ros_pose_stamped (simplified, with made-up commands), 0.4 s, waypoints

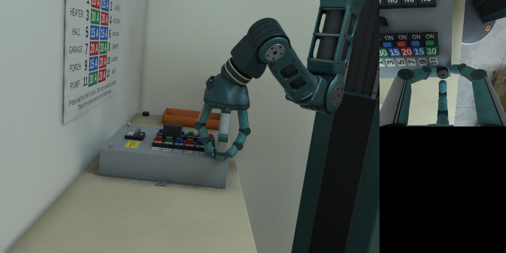R 376 -34 78, 0 0 -100, -32 95 0, 34, tips 0 -25 153, 22 13 153, -22 13 152. Base. Camera 901 513 300, -61 -76 -23, -79 60 10
pose: {position: {x: 0.3759, y: -0.0339, z: 0.0779}, orientation: {x: -0.161, y: 0.987, z: -0.001, w: 0.000}}
gripper: {position: 0.0338}
thumb: {thumb_x: 0.0000, thumb_y: -0.0248, thumb_z: 0.1525}
index: {index_x: 0.0222, index_y: 0.0128, index_z: 0.1525}
middle: {middle_x: -0.0218, middle_y: 0.0126, middle_z: 0.1522}
base: {forward: 0.0000, left: 0.0000, turn_left: 0.000}

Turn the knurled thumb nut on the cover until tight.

pose: {position: {x: 0.3755, y: -0.0334, z: 0.0774}, orientation: {x: -0.471, y: 0.882, z: 0.001, w: 0.001}}
gripper: {position: 0.0340}
thumb: {thumb_x: 0.0000, thumb_y: -0.0247, thumb_z: 0.1526}
index: {index_x: 0.0220, index_y: 0.0129, index_z: 0.1526}
middle: {middle_x: -0.0221, middle_y: 0.0123, middle_z: 0.1522}
base: {forward: -0.0001, left: 0.0000, turn_left: 0.000}
